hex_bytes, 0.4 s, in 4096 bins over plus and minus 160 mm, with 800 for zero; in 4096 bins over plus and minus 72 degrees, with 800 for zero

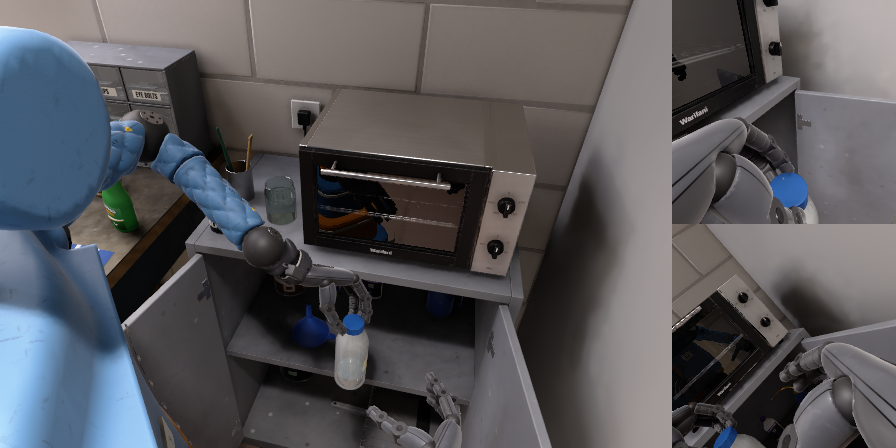R 105 634 403, -46 19 87, 88 1 47, 90, tips 17 -6 124, 28 100 125, 6 100 125, -17 100 121. L 28 662 584, 32 85 -41, -81 1 -59, 32, tips 17 -23 123, 26 -72 125, 6 -71 124, -14 -66 121. Camera 1574, 0 60 80, 100 0 0

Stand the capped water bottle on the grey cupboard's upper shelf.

8098047D280080080011F8008008008008008008008008008008008004CB75AA698C37FC6D1D277F380D802800800800800800800800800800
